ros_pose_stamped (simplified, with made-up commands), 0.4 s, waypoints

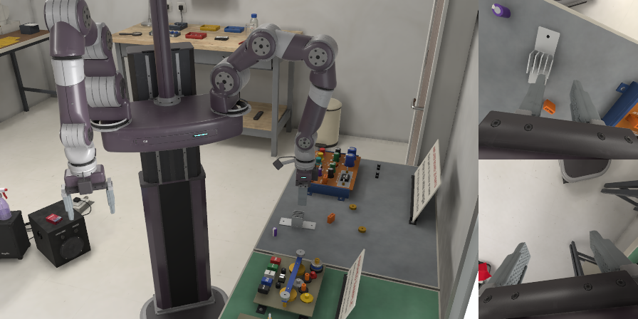R 321 -260 245, 0 0 -100, 0 100 0, 94. L 195 397 86, -1 0 -100, -91 41 1, 40. Base. Camera 1402 -137 938, -85 22 -47, 26 97 -1
right_pose: {position: {x: 0.3207, y: -0.2599, z: 0.2448}, orientation: {x: 0.000, y: -1.000, z: 0.001, w: 0.001}}
right_gripper: {position: 0.0940}
left_pose: {position: {x: 0.1947, y: 0.3971, z: 0.0859}, orientation: {x: 0.543, y: -0.840, z: -0.004, w: 0.003}}
left_gripper: {position: 0.0403}
base: {forward: 0.0000, left: 0.0000, turn_left: 0.000}

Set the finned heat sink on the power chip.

right_pose: {position: {x: 0.3204, y: -0.2598, z: 0.2448}, orientation: {x: 0.000, y: -1.000, z: 0.000, w: 0.001}}
left_pose: {position: {x: 0.2242, y: 0.3705, z: 0.0810}, orientation: {x: 0.496, y: -0.868, z: 0.000, w: 0.002}}
base: {forward: 0.0000, left: 0.0004, turn_left: 0.000}
